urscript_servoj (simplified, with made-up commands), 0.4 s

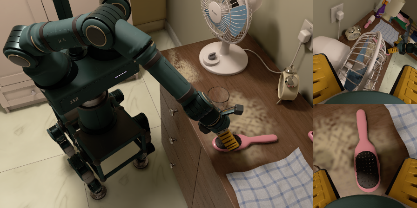R joints -38 70 -23 73 58 25 102, 659 205 82, 32 52 -79, 85 -53 0, 87. L joints 60 -21 -7 122 57 56 89, 304 495 390, 84 -5 -54, 9 -97 23, 87. Torso joints 95. Camera 972 -323 926, -51 38 -77, 62 78 -3
right: servoj([-0.6701, 1.2161, -0.3942, 1.2792, 1.0096, 0.4349, 1.7819])
right: rq_move(1)
left: servoj([1.0554, -0.3679, -0.1278, 2.1379, 0.9969, 0.9857, 1.5581])
left: rq_move(1)
set_torso([0.095])

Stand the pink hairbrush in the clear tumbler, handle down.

right: servoj([-0.6753, 1.2382, -0.4065, 1.2630, 1.0066, 0.4347, 1.8057])
